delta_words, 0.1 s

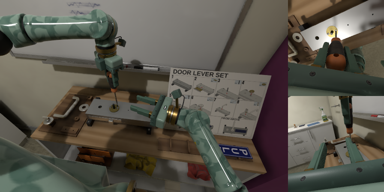R -23 361 338, -92 1 39, 39 -3 92, 44. L -125 337 437, 0 100 0, 71 0 -70, 33. Base. Camera 584, 1 69 72, 100 -1 0

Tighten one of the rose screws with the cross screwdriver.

L right 1 down 1 near 1 cw 31 close 33 B500500500
